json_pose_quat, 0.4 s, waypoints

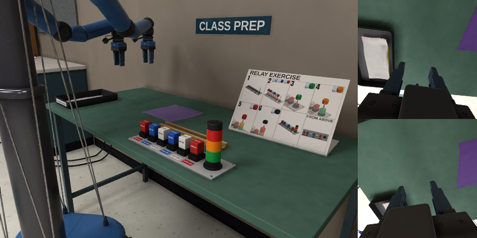R 696 -304 253, 0 0 -100, -69 -72 0, 53. L 548 -163 252, 0 0 -100, -69 -72 0, 52. Base. Camera -997 -673 436, 94 10 -31, 10 -99 1
{"right": {"position": [0.696, -0.304, 0.253], "rotation": [0.002, -0.928, 0.373, 0.001], "gripper": 0.053}, "left": {"position": [0.548, -0.163, 0.252], "rotation": [0.002, -0.928, 0.373, 0.001], "gripper": 0.052}, "base": [0.000, 0.000, 0.000]}

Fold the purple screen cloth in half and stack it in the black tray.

{"right": {"position": [0.696, -0.306, 0.253], "rotation": [0.003, -0.928, 0.373, 0.001]}, "left": {"position": [0.548, -0.164, 0.252], "rotation": [0.002, -0.928, 0.373, 0.002]}, "base": [-0.051, -0.067, 0.000]}
